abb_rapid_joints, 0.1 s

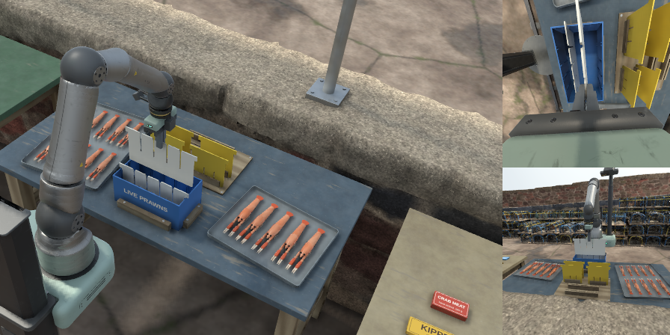R joints -3 17 -4 114 2 50 -91, 485 0 257, 0 0 -100, 100 0 0, 2. Torso joints 580. Base. Camera -639 -761 1401, 69 27 -67, 45 -88 11
MoveAbsJ [-3.1,16.6,-3.8,113.6,1.6,49.8,-91.5], vmax, fine, tool0;
g_MoveTo 2.3;
Set_torso [580.1];
Set_base [0.0,0.0,0.0];

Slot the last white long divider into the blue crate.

MoveAbsJ [-3.0,17.8,-3.6,114.4,1.7,47.8,-91.6], vmax, fine, tool0;
g_MoveTo 0.3;
Set_base [0.0,0.1,0.0];
